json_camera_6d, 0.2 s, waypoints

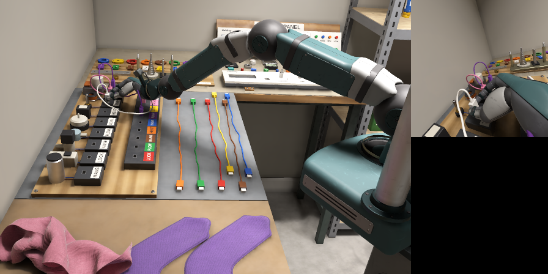R -311 -134 1317, -90 42 13, -13 -54 83, 5, tips 18 33 124, 17 60 125, 7 45 62. Base. Camera 608, 6 -87 -49
{"arm": {"position": [-0.311, -0.134, 1.317], "rotation": [-0.421, -0.730, -0.538, -0.135, -0.536, 0.833], "gripper": 0.005, "thumb": [0.018, 0.033, 0.124], "index": [0.017, 0.060, 0.125], "middle": [0.007, 0.045, 0.062]}, "base": [0.000, 0.000, 0.000]}

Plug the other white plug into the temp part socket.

{"arm": {"position": [-0.311, -0.134, 1.317], "rotation": [-0.422, -0.733, -0.534, -0.134, -0.533, 0.836], "gripper": 0.007, "thumb": [0.017, 0.031, 0.124], "index": [0.016, 0.063, 0.125], "middle": [0.007, 0.045, 0.063]}, "base": [0.000, 0.000, 0.001]}
